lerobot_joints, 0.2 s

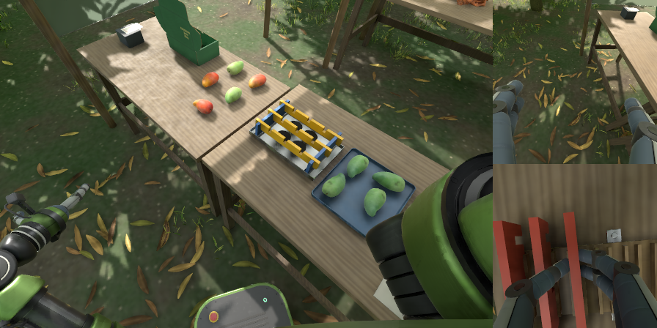R joints 94 45 43 15 -48 135, 26 -944 51, -22 -13 -97, -50 87 0, 6, tips 0 -12 144, 12 11 146, -12 11 146. L joints 41 -10 140 56 -91 69, 470 383 245, 77 28 -57, 34 -94 0, 126, tips 0 75 145, 12 -74 147, -12 -74 147. Torso joints 665. Base. Head -16 57. Camera 98 -22 808, 53 -15 -84, -27 -96 0
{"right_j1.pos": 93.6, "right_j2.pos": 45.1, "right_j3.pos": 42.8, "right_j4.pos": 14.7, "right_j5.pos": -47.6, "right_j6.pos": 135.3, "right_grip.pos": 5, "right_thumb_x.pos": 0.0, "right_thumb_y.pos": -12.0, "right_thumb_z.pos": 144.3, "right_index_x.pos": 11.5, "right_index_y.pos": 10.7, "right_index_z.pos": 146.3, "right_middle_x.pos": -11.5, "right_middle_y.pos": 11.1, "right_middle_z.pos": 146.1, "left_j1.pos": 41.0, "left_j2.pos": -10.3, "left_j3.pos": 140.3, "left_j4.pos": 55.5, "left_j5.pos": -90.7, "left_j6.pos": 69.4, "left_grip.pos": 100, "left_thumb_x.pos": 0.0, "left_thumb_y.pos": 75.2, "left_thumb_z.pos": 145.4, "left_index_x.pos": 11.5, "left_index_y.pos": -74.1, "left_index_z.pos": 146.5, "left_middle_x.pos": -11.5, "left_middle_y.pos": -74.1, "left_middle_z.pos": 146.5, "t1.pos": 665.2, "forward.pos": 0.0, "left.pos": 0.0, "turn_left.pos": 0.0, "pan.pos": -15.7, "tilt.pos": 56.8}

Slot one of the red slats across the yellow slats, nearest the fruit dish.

{"right_j1.pos": 92.8, "right_j2.pos": 44.5, "right_j3.pos": 49.2, "right_j4.pos": 12.8, "right_j5.pos": -53.2, "right_j6.pos": 138.1, "right_grip.pos": 0, "right_thumb_x.pos": 0.0, "right_thumb_y.pos": 11.4, "right_thumb_z.pos": 132.7, "right_index_x.pos": 11.5, "right_index_y.pos": -9.0, "right_index_z.pos": 136.8, "right_middle_x.pos": -11.5, "right_middle_y.pos": -6.7, "right_middle_z.pos": 137.5, "left_j1.pos": 41.0, "left_j2.pos": -10.3, "left_j3.pos": 140.3, "left_j4.pos": 55.5, "left_j5.pos": -90.6, "left_j6.pos": 69.4, "left_grip.pos": 100, "left_thumb_x.pos": 0.0, "left_thumb_y.pos": 75.2, "left_thumb_z.pos": 145.4, "left_index_x.pos": 11.5, "left_index_y.pos": -74.1, "left_index_z.pos": 146.5, "left_middle_x.pos": -11.5, "left_middle_y.pos": -74.1, "left_middle_z.pos": 146.5, "t1.pos": 665.3, "forward.pos": 0.0, "left.pos": 0.0, "turn_left.pos": 0.0, "pan.pos": -15.6, "tilt.pos": 56.8}
